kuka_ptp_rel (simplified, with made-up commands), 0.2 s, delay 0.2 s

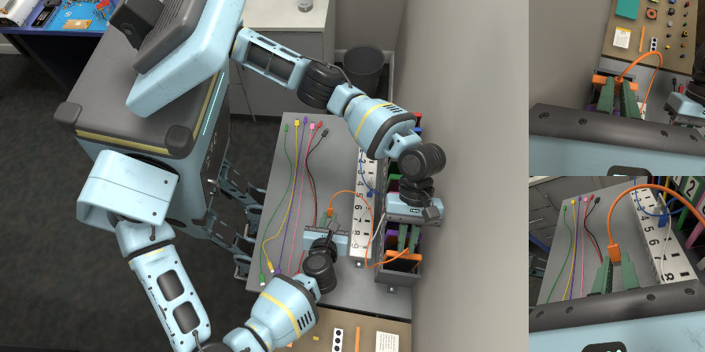R joints 67 53 -86 107 122 -32 -75, 384 -90 90, 0 87 -50, 100 0 1, 14. L joints 85 -12 -61 40 82 -67 -49, 567 -179 197, 1 -64 -77, -100 0 -1, 11. Torso joints 492. Base. Camera 425 -454 1025, -23 44 -87, 97 20 -16

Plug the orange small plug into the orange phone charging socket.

R: GRIP(0.4)
L: PTP_REL {A1 -0.55, A2 0.04, A3 -0.02, A4 -0.22, A5 -0.17, A6 0.37, A7 -0.51}
L: GRIP(0.0)
